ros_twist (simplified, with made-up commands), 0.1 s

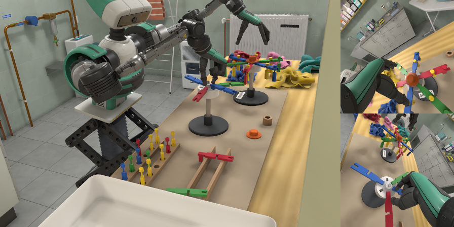R 493 -84 215, -9 -7 -99, 52 85 -11, 11, tips 15 28 125, 16 65 126, 6 43 74, -10 41 66, -21 39 59. L 562 274 266, 0 -1 -100, -98 -18 0, 96, tips 15 12 123, 21 -106 124, 4 -106 125, -13 -107 122, -28 -104 102. Base. Camera 851 -1135 640, -40 80 -44, 91 42 -7

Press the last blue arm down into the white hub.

right_twist: {linear: {x: -0.005, y: 0.002, z: -0.023}, angular: {x: 0.00, y: 0.00, z: 0.00}}
right_gripper: {position: 0.011}
right_thumb: {thumb_x: 0.000, thumb_y: 0.000, thumb_z: 0.000}
right_index: {index_x: 0.000, index_y: 0.000, index_z: 0.000}
right_middle: {middle_x: 0.000, middle_y: 0.000, middle_z: 0.000}
right_ring: {ring_x: 0.000, ring_y: 0.000, ring_z: 0.000}
right_little: {little_x: 0.000, little_y: 0.000, little_z: 0.000}
left_twist: {linear: {x: 0.000, y: 0.000, z: 0.000}, angular: {x: 0.00, y: 0.00, z: 0.00}}
left_gripper: {position: 0.096}
left_thumb: {thumb_x: 0.000, thumb_y: 0.000, thumb_z: 0.000}
left_index: {index_x: 0.000, index_y: 0.000, index_z: 0.000}
left_middle: {middle_x: 0.000, middle_y: 0.000, middle_z: 0.000}
left_ring: {ring_x: 0.000, ring_y: 0.000, ring_z: 0.000}
left_little: {little_x: 0.000, little_y: 0.000, little_z: 0.000}
cmd_vel: {linear: {x: 0.000, y: 0.000}, angular: {z: 0.00}}
